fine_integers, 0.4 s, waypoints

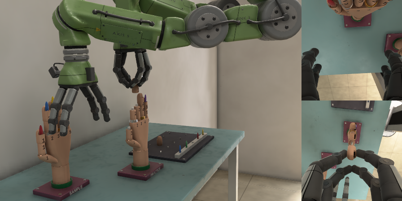R 410 250 1082, 0 -1 -100, -98 -20 0, 13, tips 18 -14 146, 18 15 146, -18 5 145, -18 -6 145. L 424 450 1007, 0 0 -100, 0 -100 0, 126, tips 18 74 147, 18 -74 147, -18 -74 147, -18 74 147. Base. Camera -144 1014 1185, 53 -83 -16, -84 -54 -3
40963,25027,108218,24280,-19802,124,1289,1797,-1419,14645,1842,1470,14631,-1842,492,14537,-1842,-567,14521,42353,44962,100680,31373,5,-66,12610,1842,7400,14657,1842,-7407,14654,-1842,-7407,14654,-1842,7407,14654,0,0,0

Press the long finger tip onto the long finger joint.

40894,25144,107723,24225,-20052,64,0,1806,-32,14049,1842,-591,13700,-1842,-1174,13626,-1842,1111,13615,42377,44847,100714,31418,6,5,12610,1842,7401,14657,1842,-7409,14653,-1842,-7409,14653,-1842,7408,14653,21,-40,-2
